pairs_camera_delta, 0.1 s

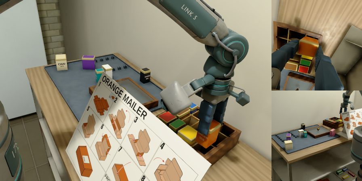R 199 110 634, -4 86 51, -77 30 -56, 53. Base. Camera 565, 4 -86 -51

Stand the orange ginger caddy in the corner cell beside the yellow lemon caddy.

position x=-2 y=+13 z=+9 rotation rx=+0.0 ry=+0.0 rz=+0.0 grip=-9 | base forward=+0 left=+0 turn_left=+0.0
